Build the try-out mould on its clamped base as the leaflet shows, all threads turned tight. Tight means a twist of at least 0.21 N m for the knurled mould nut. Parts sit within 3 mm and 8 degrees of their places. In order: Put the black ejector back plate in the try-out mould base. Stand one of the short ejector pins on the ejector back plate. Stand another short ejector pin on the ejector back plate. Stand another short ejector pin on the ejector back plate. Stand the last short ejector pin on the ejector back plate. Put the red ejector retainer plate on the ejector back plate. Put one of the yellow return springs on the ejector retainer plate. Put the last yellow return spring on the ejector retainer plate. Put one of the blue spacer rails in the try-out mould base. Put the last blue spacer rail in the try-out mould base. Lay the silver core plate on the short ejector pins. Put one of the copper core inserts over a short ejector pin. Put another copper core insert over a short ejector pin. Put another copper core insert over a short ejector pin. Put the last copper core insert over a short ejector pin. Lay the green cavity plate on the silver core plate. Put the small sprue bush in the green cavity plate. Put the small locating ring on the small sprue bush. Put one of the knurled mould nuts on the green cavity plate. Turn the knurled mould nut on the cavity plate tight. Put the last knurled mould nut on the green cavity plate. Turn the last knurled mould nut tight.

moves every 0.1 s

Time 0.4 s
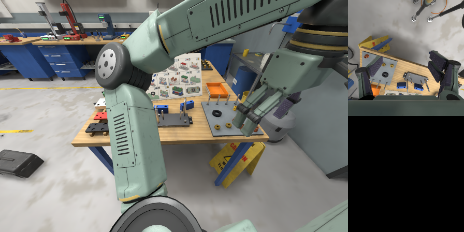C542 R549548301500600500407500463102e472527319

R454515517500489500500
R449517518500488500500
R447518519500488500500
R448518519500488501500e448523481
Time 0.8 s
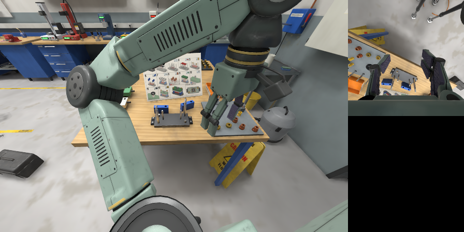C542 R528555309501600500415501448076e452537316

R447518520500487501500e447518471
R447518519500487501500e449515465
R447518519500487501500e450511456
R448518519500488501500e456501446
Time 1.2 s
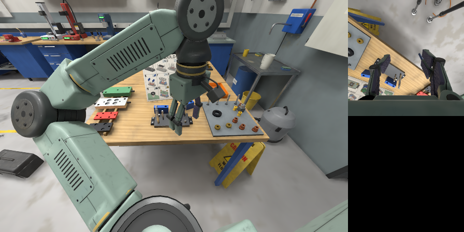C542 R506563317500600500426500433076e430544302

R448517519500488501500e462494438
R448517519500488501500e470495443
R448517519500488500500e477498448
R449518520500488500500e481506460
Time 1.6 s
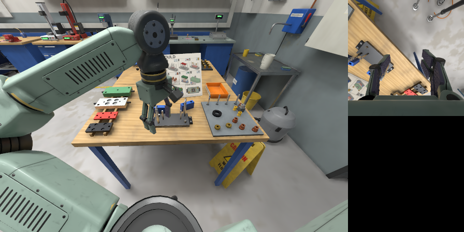C542 R485571324501600499439500421076e417543279

R449518519501487501500e486504463
R448518519501487501500e490503467
R448517519501487501500e491507474
R447518520500488500500e491513482
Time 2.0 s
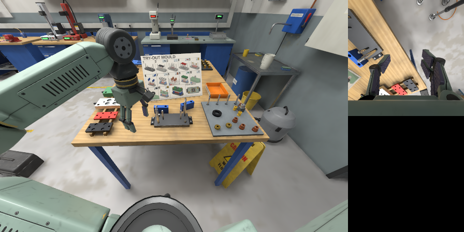C542 R463578332500600500454500411076e412546265

R448518521500488500500e493510486
R449518520501488501500e498498484
R448518520501487501500e499498487
R448518520501487501500e498504494
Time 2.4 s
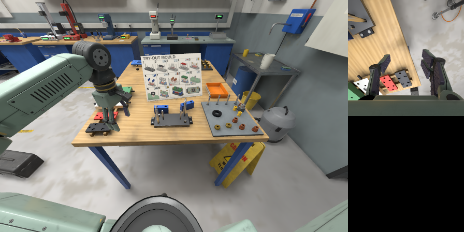C542 R441586340501600499470500404076e410547259

R448518521501487501500
R449518520501488501500
R449518520500488501500
R450518520500488501500
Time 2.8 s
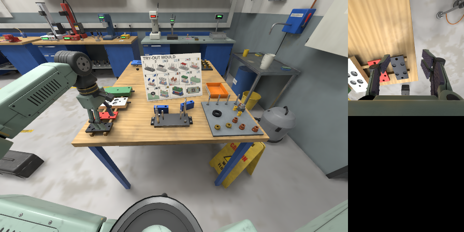C542 R420593348501600499488499401076e409552260

R452519520501488501500
R456520518501489501500
R461521517501490501500
R470522514500492501500
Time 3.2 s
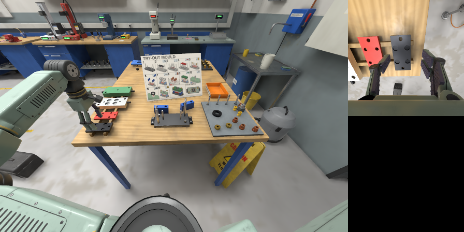C542 R402601354501600500503500400076e408556265

R480522511501495500500
R489518507501497501500
hold
R500501502
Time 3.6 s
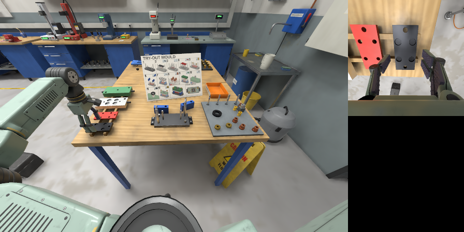C542 R398607356500600500507500400076e408560267

hold
R500500501500500500500
R501504501
R502509502
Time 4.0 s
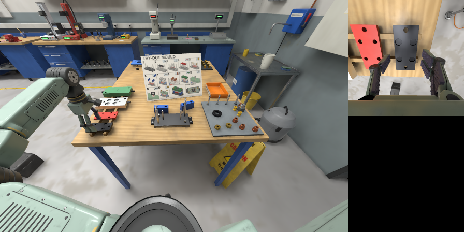C542 R398608357500600500507500400076e408560268

R503513502
R502515501500500500472
R501512500
R500507500
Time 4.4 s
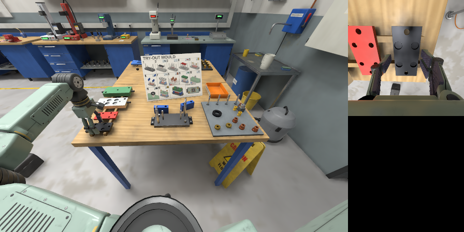C542 R399613357500600500507500400068e407563268

hold
hold
hold
hold
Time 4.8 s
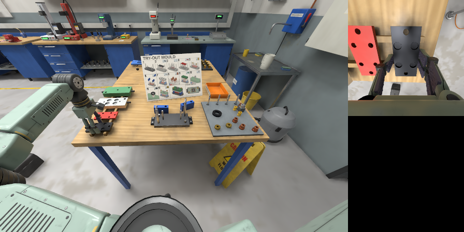C542 R398613357500600500507500400058e407563268

hold
hold
R503488499
R508476498500499500500
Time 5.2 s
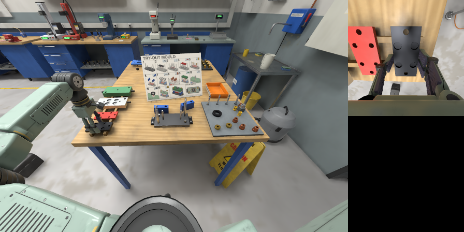C542 R399611357500600500507500400058e407562267

R519464494500497500500
R530460490500495500500
R538461487500494500500
R542465485500493499500
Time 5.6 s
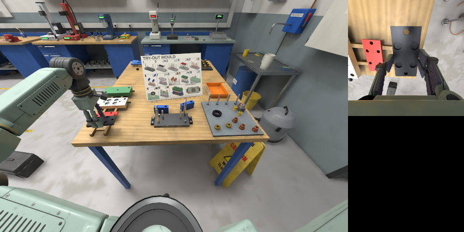C542 R412596353499600500514500401058e409554264

R546467485500493499500
R546469485500493499500
R548470484500492499500
R548471484500492499500
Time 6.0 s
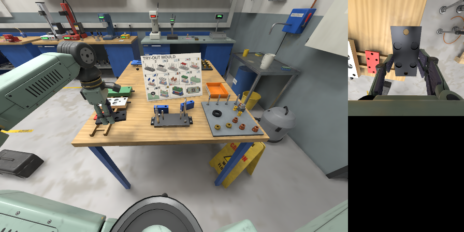C542 R431585346500600501525501403058e411546260

R547474484499493499500
R546478485499493499500
R538489488500494499500
R528499491500495499500
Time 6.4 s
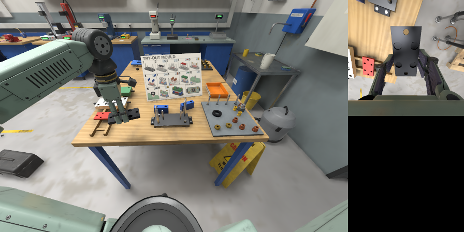C542 R448578341500600500533500406058e414539260

R514502495
R505500498
hold
hold
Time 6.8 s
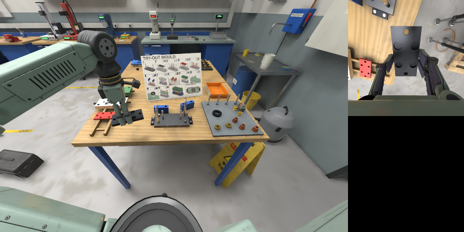C542 R450579340501600500535500406058e414538259

B503501496
B511502484
B524504466
B535506450
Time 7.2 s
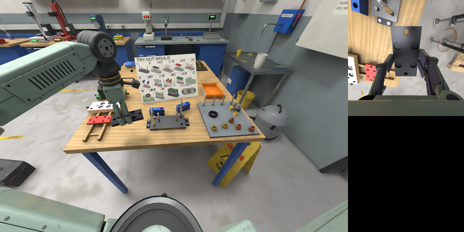C542 R450579340501600500535500406058e414539256

B544507438
B546507435
B546507436
B540506444
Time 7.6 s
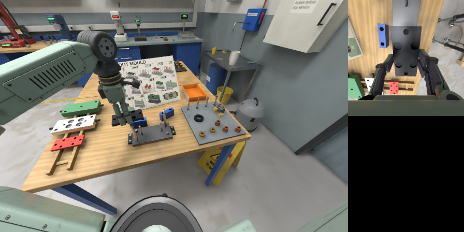C542 R450579340501600500535499406058e414538255

B530505457
B516502475
R501496497501500500500
hold
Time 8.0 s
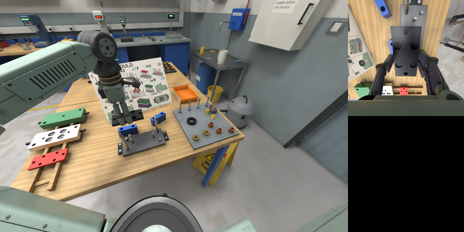C542 R450579340500600500535500406058e414538260

hold
hold
hold
hold
hold
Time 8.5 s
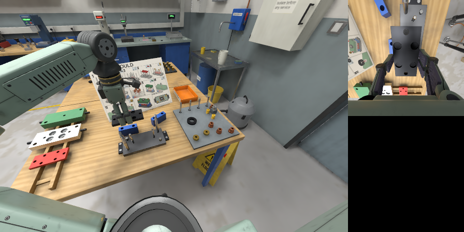C542 R450579340500600500535500406058e414538259

R504489499
R510484497
R521491495500501500500
R526507493e498506508
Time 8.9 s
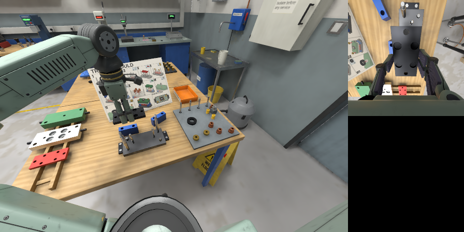C542 R454576339500600500535500406058e415536260

R522520495500501500500e492519510
R512527497e491521507
R505529498
R503527499
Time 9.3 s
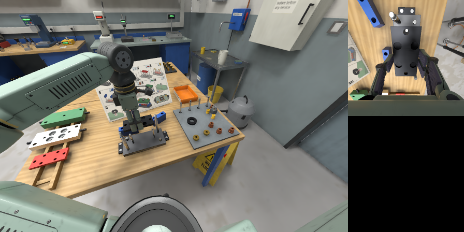C542 R461587337500600500534500406058e412543263

R501524499
R501520500
R500511499
hold
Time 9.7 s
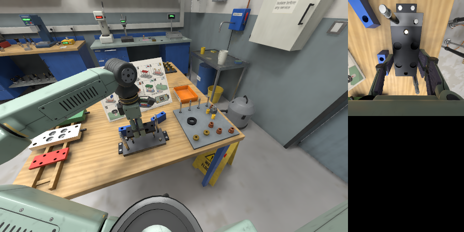C542 R461596337500600500534500406058e411547263

hold
hold
R500501500500501500500
R500504500
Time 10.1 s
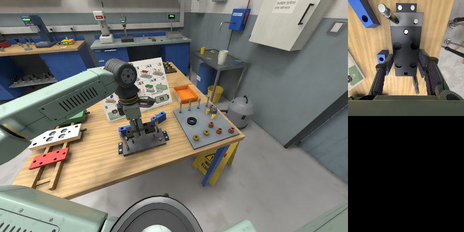C542 R461596337500600500533500406058e411547263

R500506500
R500506500
R500509500
R500513500
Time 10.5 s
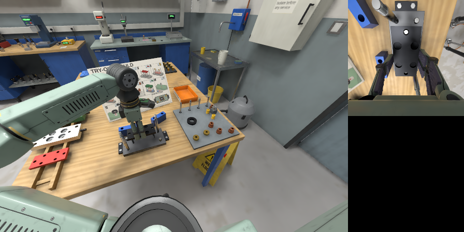C542 R461600337500600500533500406058e410549263

R500515500
R500515500
R500515500
R500515500
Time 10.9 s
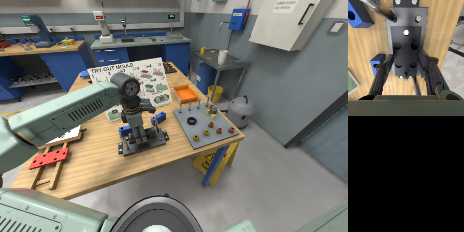C542 R461607337500600500533500406058e409552263

R500514500
R500513500
R500511500
R501507500
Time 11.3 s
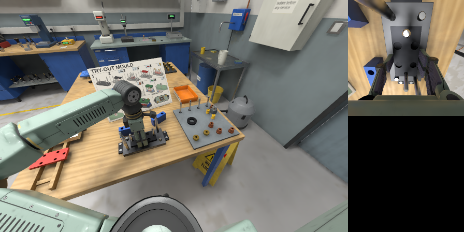C542 R461613337500600500533500406058e408555264

hold
hold
R500498500
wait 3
R500500500500500500510
R500500500500500500508
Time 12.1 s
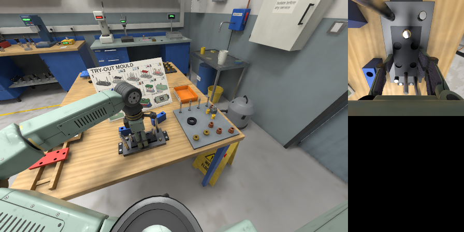C542 R461614337500600500533500406058e408555264

hold
hold
R500499500
R500490500
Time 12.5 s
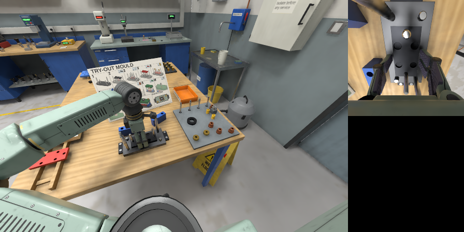C542 R461614337500600500533500406066e408555264

R501478500
R505464505
R510453510500500500460
R514449516
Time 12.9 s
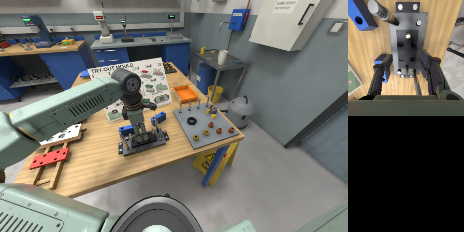C542 R463600339500600500533500406063e411549266

R517449519500501500500
R521453524
R525458528
R531464534e527483543
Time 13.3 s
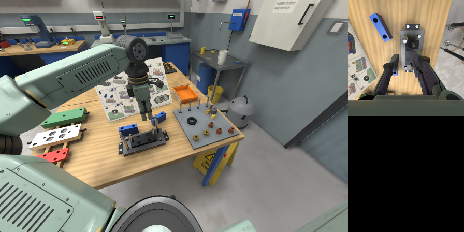C542 R471580349500600500532500405030e419539278

R534473538e527495550
R537481542e531499552
R538489543
R539495544
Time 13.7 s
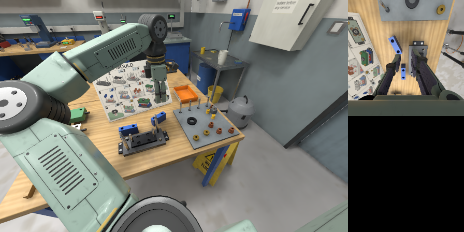C542 R486572365500600499532499405026e432537298

R539499543501501500500
R537506542
R535512539
R529519533
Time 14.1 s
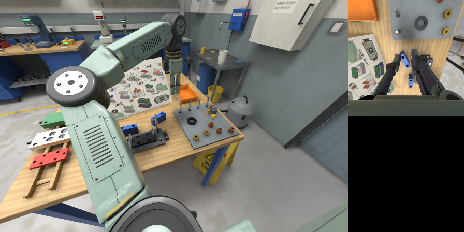C542 R501573382501600499531499405026e448537314

R524525528
R517530521
R512534515
R506533508
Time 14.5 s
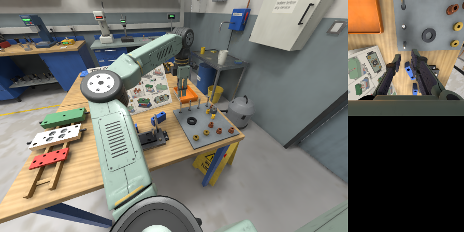C542 R509584391500600499531499405026e455543321

R503530504
R501518501
R500508500
hold
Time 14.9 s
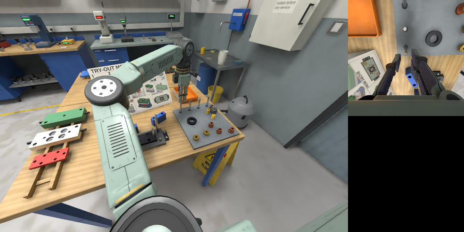C542 R510592392500600500531500405026e454547322

hold
R499509501
R499517502
R499523502
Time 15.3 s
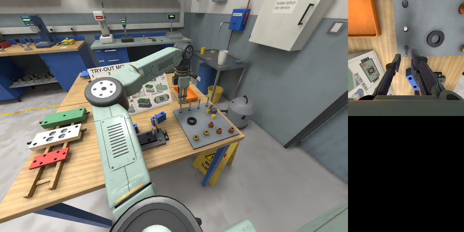C542 R510596392500600500531500405026e453548323

R500521500500501500481
R500514500
R500505500
R500501500
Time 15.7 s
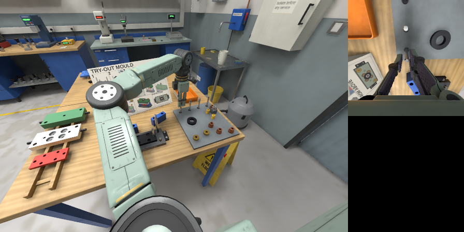C542 R510602393500600500530500405013e452551323

hold
hold
hold
hold
R499488500
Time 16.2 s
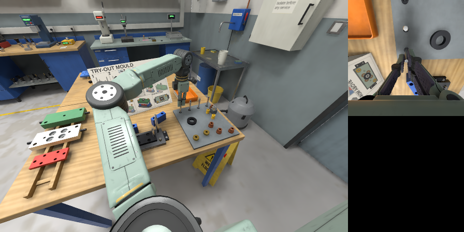C542 R510602393500600500530500405007e452551323

R497475499
R489464495
R479461491500499501500
R466468486
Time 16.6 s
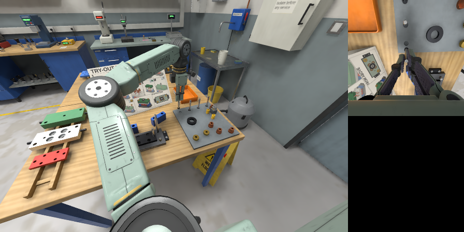C542 R505589391500600500531500405007e451545320

R457478482
R452489479
R451496477
R451500472
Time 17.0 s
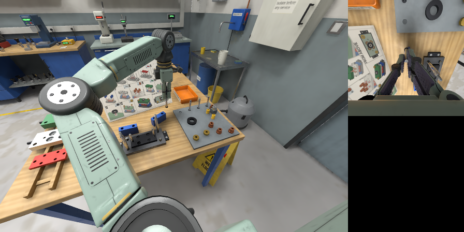C542 R487583382500600501531501405007e438542309

R454502467499499500500
R460503462
R465503457
R473503453
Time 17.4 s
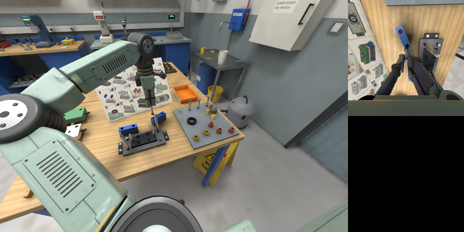C542 R470584367500600501532501405007e423543291

R478505450499499500500
R483506449
R486507450
R489509455
